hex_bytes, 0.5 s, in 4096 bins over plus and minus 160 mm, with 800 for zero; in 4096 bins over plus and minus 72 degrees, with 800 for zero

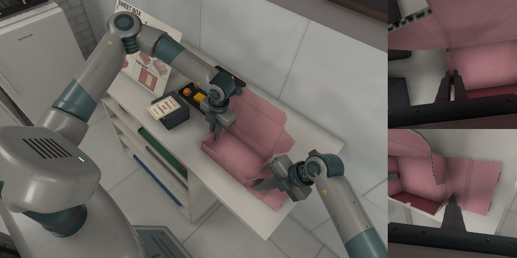R 219 791 341, -41 89 19, 57 41 -71, 0. L 79 789 550, 0 100 0, 69 0 -72, 9. Camera 819, 0 80 59, 100 0 0

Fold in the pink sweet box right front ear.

8695DA91E800800800FF2801801800800800800FFF
